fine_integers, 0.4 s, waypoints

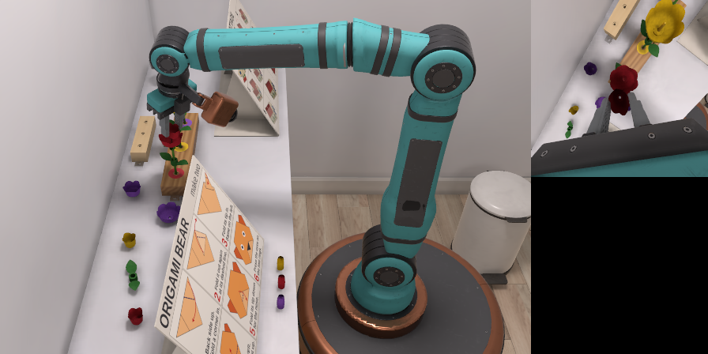R 624 -51 210, 14 -11 -98, -61 -79 0, 31. Base. Camera 297 1019 1048, 7 -74 -67, -100 -10 0
62402,-5150,21022,29137,-9848,2552,3147,0,0,0

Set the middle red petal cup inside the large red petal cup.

63119,-6512,20812,29184,-9741,2607,2994,-2,11,2
